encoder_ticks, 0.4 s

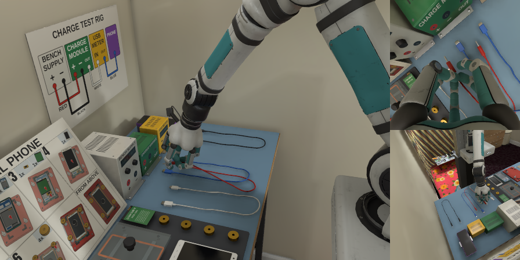R joints 27 29 112 27 22 130, 614 -224 73, 35 0 -94, -94 1 -35, 1, tips 0 1 129, 18 -6 147, 9 9 133, -9 9 134, -20 -6 148. Torso joints 647. Base. Camera 272 520 647, 30 -81 -50, -94 -33 -4
2355,2376,3317,2352,2297,3528,1,0,1,129,18,-6,147,9,9,133,-9,9,134,-20,-6,148,647,0,0,2048

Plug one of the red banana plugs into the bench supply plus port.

2354,2373,3316,2333,2302,3547,0,0,6,124,18,-6,147,3,3,127,-3,4,128,-18,-6,147,647,0,0,2048
